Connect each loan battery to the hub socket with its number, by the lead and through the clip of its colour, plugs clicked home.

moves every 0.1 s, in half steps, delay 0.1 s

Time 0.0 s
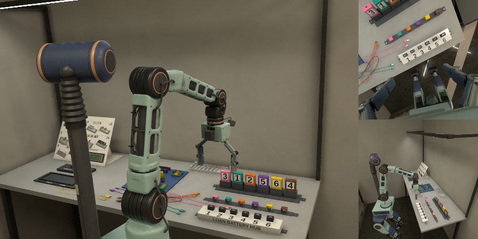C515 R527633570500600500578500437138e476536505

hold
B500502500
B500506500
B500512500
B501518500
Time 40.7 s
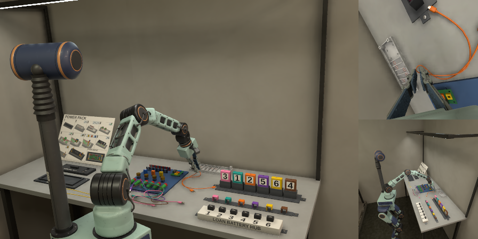C515 R509676690528589535444545430011e446581596

hold
hold
hold
hold
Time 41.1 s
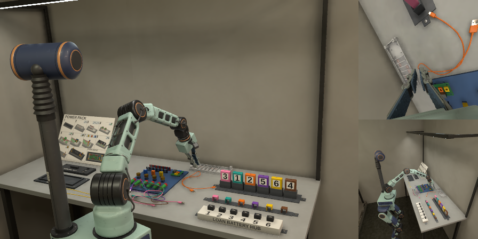C515 R508674689527590535444544430011e446580595

hold
hold
hold
hold
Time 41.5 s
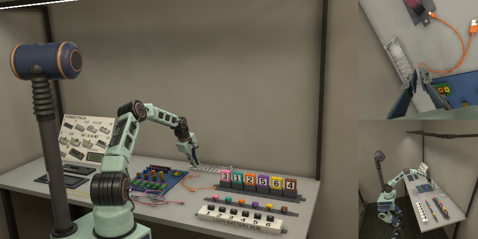C515 R508674689527590535444544430011e446580595

hold
hold
hold
hold
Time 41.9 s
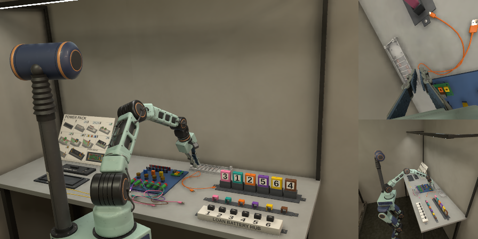C515 R508674689527590535444544430011e446580595

hold
R494488492502498504505
R483474483501494508500
R471454466501492514500
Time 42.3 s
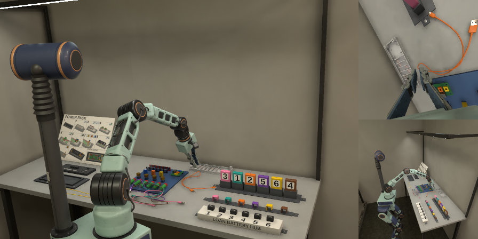C515 R507672688525590535444543429016e447576593

R454442452503488521500
R439444439505486525500
R427456431502486528500
R416472426501486533500
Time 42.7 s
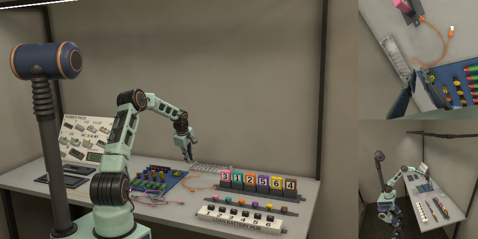C515 R496661676508592539445537425016e450560579

R410486424501488535500
R408494422501488535500
R407494421501486535500
R407494421500486537500
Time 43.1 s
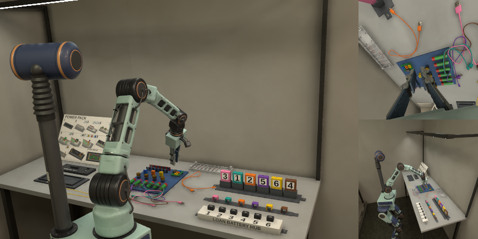C515 R476658660481589541445524420016e453550564

R407496421500486537500
R409504425501488535500
R410514427499488534500
R419536432499490531500
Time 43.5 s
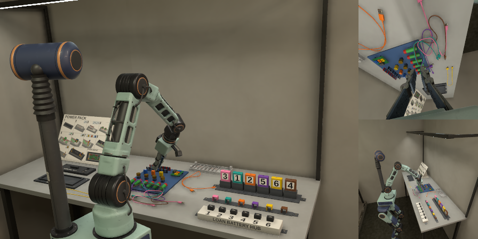C515 R456658643456581539448512416016e455546556

R429560441499492526500
R440576450500492521500
R449578458500494518500
R464560471499496513500
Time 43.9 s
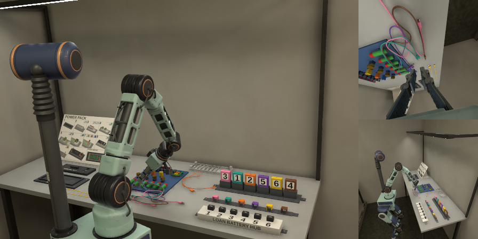C515 R441671631439571536452503413016e463551561

R477540480499498507500
R489518491
hold
hold
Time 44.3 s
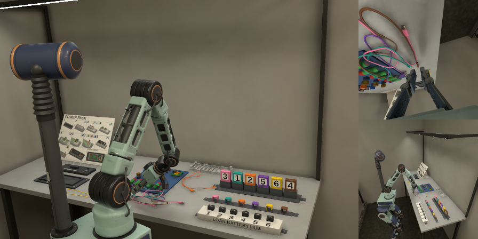C515 R437678627436568535452501412016e466554564

R485510505500502503507
R470522511500504506500e501516523
R463528515502504504500
R461530517502504504500
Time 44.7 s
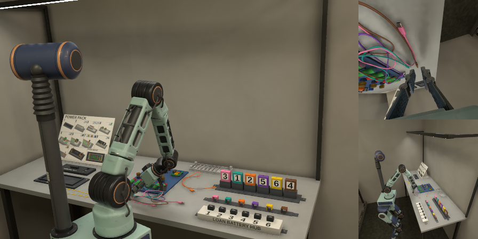C515 R433681629435566537451500413023e466557568

R470526513502504504500
R484520510
R493514505
R497512500
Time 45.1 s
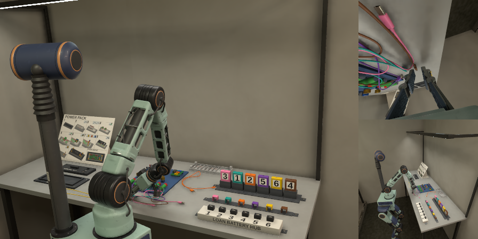C515 R427687632434564539449499414023e468561572

R497508495
R495504488
R495500488
R495500490
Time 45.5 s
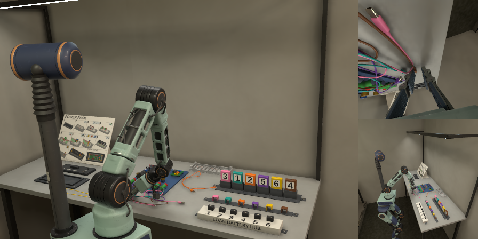C515 R427688630434564539449499414023e468561572

R500500497
R504500501
R507504501
R506510500
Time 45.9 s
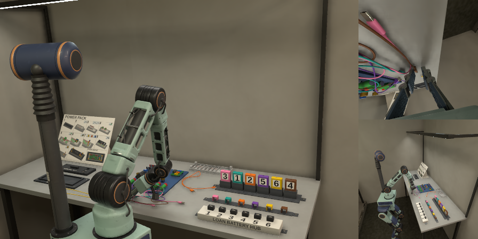C515 R427688630434564539449499414023e469561572

R503512500
R500510500
hold
R500508500
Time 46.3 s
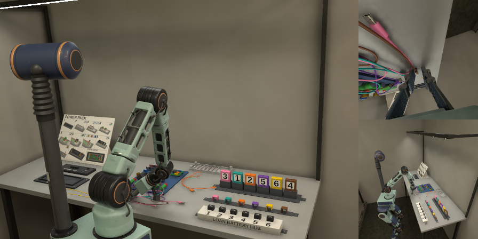C515 R427689630434564539449500414023e470562573

hold
hold
hold
hold
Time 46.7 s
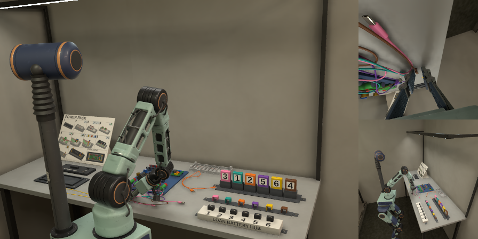C515 R427689630434564539449500414023e470563573

hold
hold
hold
R508504499502494507500
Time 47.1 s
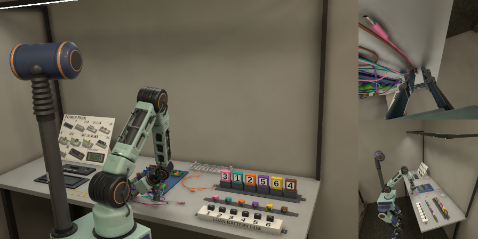C515 R427689630434564539449500414023e470563573

R517502499507490514500
R516502500506492511500
R506504500
hold
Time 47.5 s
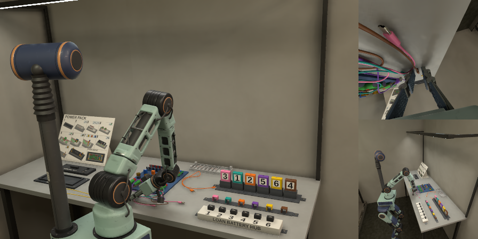C515 R430689629427557538454500411023e475567574

hold
R498504499497500500490
R498504499497500500490
R498504499498500499479
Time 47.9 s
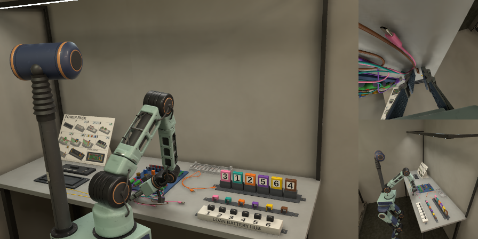C515 R430689630427557538454500411017e475567574

hold
hold
hold
hold
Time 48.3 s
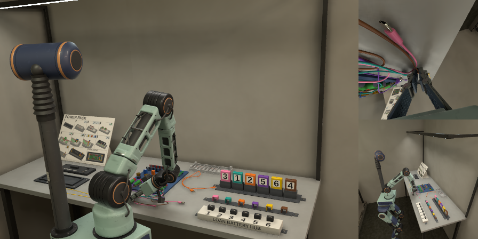C515 R430690630427558538454500411007e475567574

hold
hold
hold
hold
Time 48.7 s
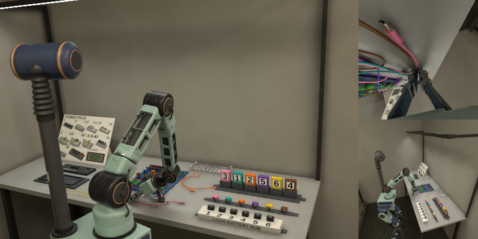C515 R430690630427558538454500411006e475567574

R500492497
R500480497
R503460500502500501500
R509442502504500501500
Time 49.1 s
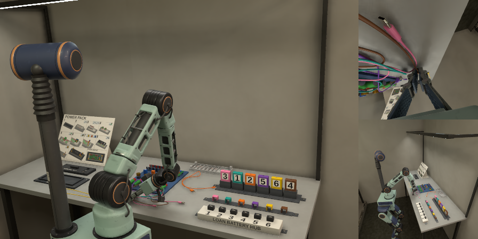C515 R430687629428558537454500411006e473564572

R520422502511496499500
R530408499521494500500
R541392499530492499500
R549382498536490502500
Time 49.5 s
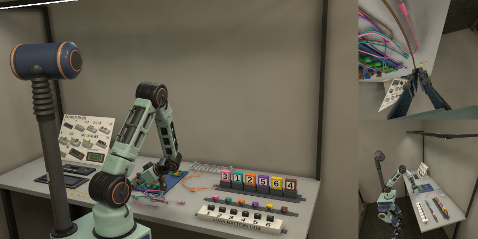C515 R435668629427554542456511411006e469553559

R549382498537488500500
R550386501537488500500
R547384501538488499500
R540384500538490499500
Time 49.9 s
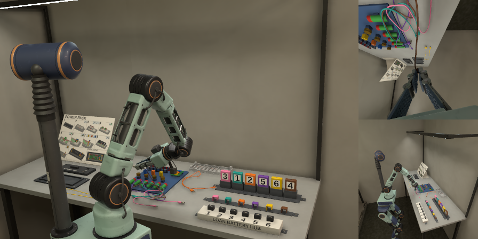C515 R446643629424542549464535414006e466546547

R528378501540494497500
R514376502541496496500
R506370502542498494500
R502372504541500493500
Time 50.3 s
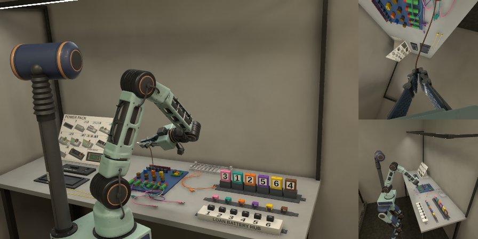C515 R451616629423530556469560426006e458540537

R500372506541502493500
R500370506542502492500
R500370506543500493500
R499372507543500493500
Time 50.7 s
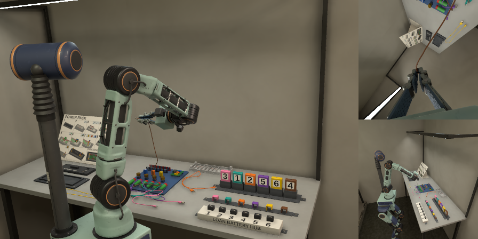C515 R451587629425517564474582449006e448536528

R501368508545500491500
R500360506545502491500
R502362507545502491500
R502368510543502493500
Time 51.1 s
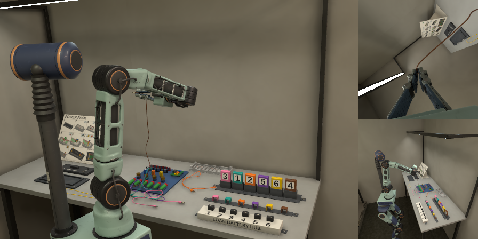C515 R451558630426501567481595477006e442535524

R502378510541500493500
R501394508537500495500
R502422507528502498500
R502450504518502500500
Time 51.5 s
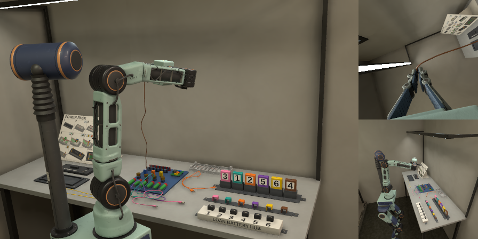C515 R450533632425487565487599505006e441535524

R502474504
R500494503503500500500
hold
hold
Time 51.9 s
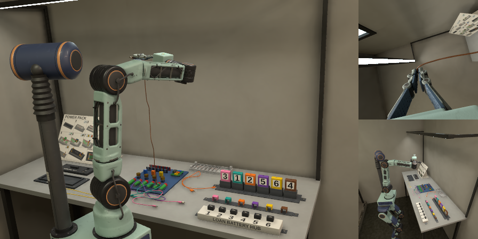C515 R451529632426483565487599511006e442535525

hold
hold
hold
hold
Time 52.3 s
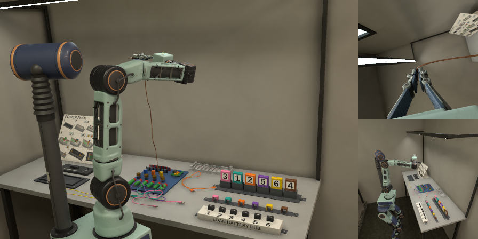C515 R450529632426483565487599511006e442535525

hold
hold
hold
hold
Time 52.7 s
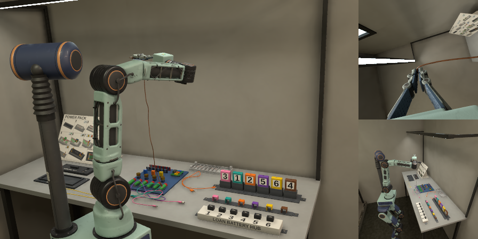C515 R451529632426483565487599511006e442535525

hold
hold
hold
hold
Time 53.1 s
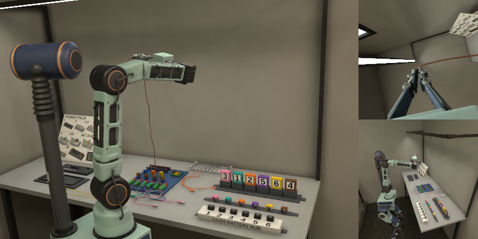C515 R451529632426483565487599511006e442535525

hold
hold
hold
hold
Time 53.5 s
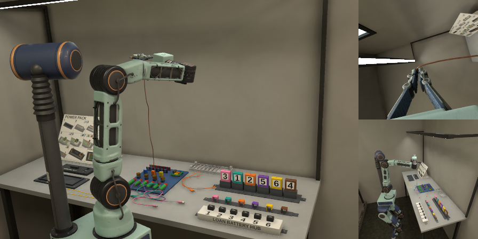C515 R451529632426483565487599511006e442535525

hold
hold
hold
hold
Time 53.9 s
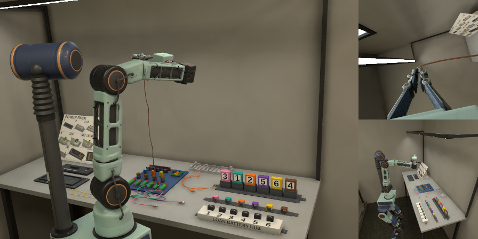C515 R451529632426483565487599511006e442535525

hold
hold
hold
hold
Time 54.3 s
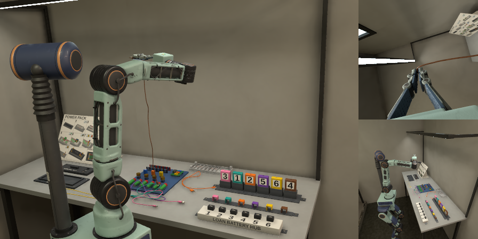C515 R451529632426483565487599511006e442535525

hold
hold
hold
hold
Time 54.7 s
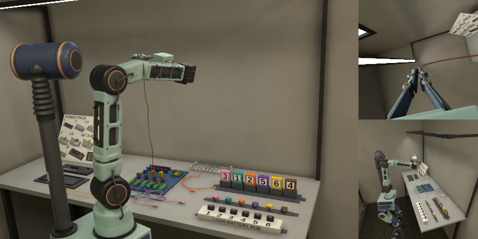C515 R451529632426483565487599511006e442535525

hold
hold
hold
hold
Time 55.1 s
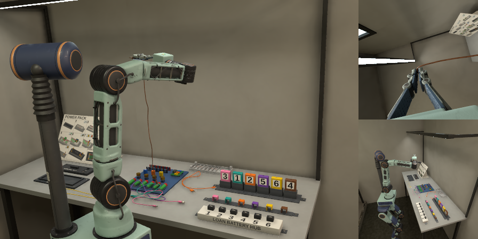C515 R451529632426483565487599511006e442535525

hold
hold
hold
hold
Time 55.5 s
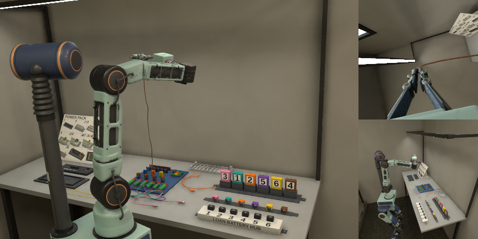C515 R451529632426483565487599511006e442535525

hold
hold
hold
hold
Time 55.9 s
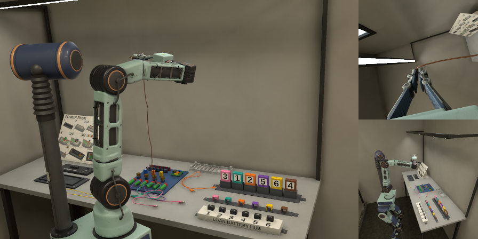C515 R451529632426483565487599511006e442535525

hold
hold
hold
hold
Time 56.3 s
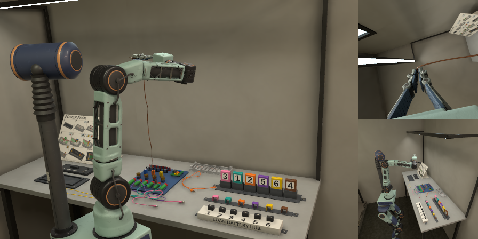C515 R451529632426483565487599511006e442535525

hold
hold
hold
hold
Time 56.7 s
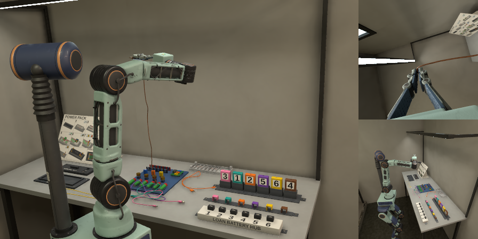C515 R451529632426483565487599511006e442535525

hold
hold
hold
hold
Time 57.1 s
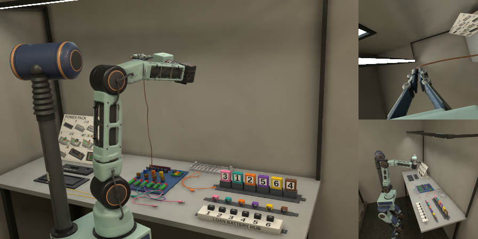C515 R451529632426483565487599511006e442535525

hold
hold
hold
hold
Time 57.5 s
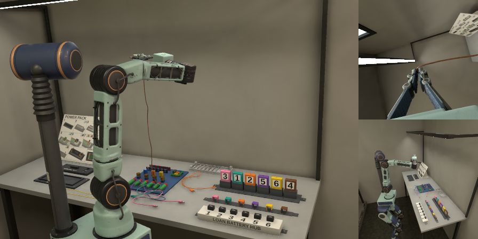C515 R451529632426483565487599511006e442535525

hold
hold
hold
hold
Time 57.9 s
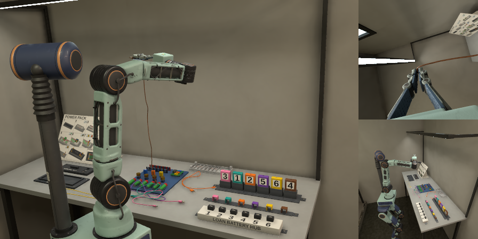C515 R451529632426483565487599511006e442535525

hold
hold
hold
hold
